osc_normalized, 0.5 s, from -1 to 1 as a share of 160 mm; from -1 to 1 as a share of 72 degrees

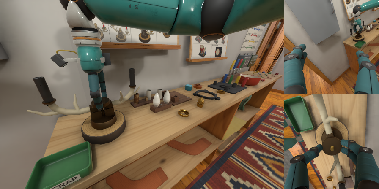R 479 -59 934, 0 0 -100, 98 -18 0, 45, tips 0 -31 145, 12 30 147, -12 31 146. L 169 443 1156, 88 -43 -20, -47 -78 -41, 126, tips 0 75 145, 12 -74 147, -12 -74 147. Base. Head -29 25. Camera 188 -45 1071, 79 -45 -42, -49 -87 0

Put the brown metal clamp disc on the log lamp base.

[0.000, 0.002, 0.026, 0.000, 0.000, 0.000, 0.22, 0.000, -0.123, 0.031, 0.000, 0.101, 0.026, 0.000, 0.107, 0.024, 0.000, 0.000, 0.000, 0.000, 0.000, 0.000, -1.00, 0.000, 0.000, 0.000, 0.000, 0.000, 0.000, 0.000, 0.000, 0.000, 0.000, 0.000, 0.000, 0.000, 0.000]
